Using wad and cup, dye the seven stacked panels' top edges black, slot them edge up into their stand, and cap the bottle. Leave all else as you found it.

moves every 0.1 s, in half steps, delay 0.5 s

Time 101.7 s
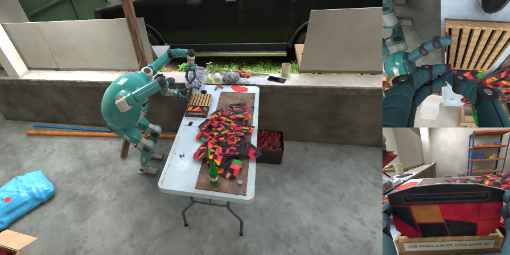C541 R463805707597502477477500403126t500415639i512583640m488585640e412750669 L466786726488586451597500478000t500506644i512491646m488491646e421755806

hold
R500500500500500500500
R500502500
hold
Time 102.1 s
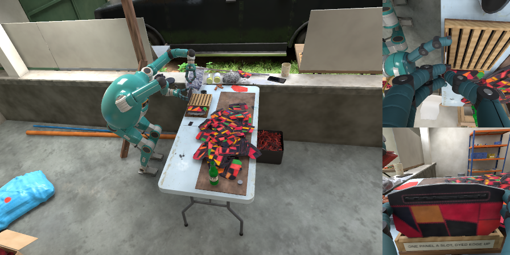C541 R463805707597502477477499403126t500415639i512583640m488585640e412750669 L466786726488586451597500478000t500506644i512491646m488491646e421755806

hold
hold
L500504500
L500510498
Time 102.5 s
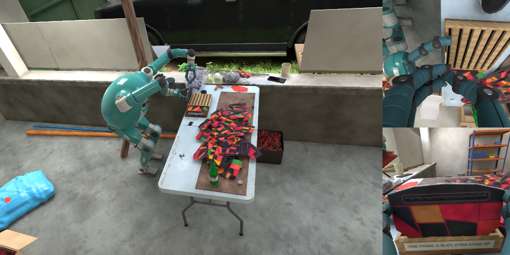C541 R463805707597502477477500403126t500415639i512583640m488585640e412750669 L466786726488586451597500478000t500506644i512491646m488491646e421755806

L500512498
L500512498
L500512498
L500510496
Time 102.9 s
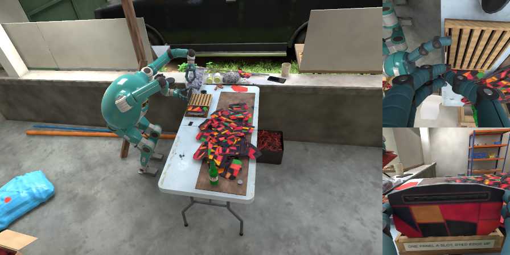C541 R463805707597502477477500403126t500415639i512583640m488585640e412750669 L466787726488586451597500478000t500506644i512491646m488491646e421756806

L500510498
L500510500
L500508500
L500506500
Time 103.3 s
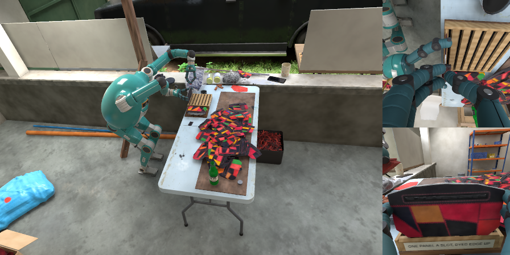C541 R463805707597502477477500403126t500415639i512583640m488585640e412750669 L466789725488586451597500478000t500506644i512491646m488491646e421756806

L500506500
L500508500
L500508500
L500506500
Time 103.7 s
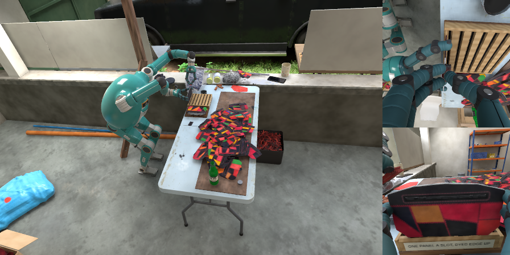C541 R463805707597502477477500403126t500415639i512583640m488585640e412750669 L466791725488586451597500478000t500506644i512491646m488491646e421757806

Ri500484507m500476509 L500506500
L500506500
L500508500
L500508500
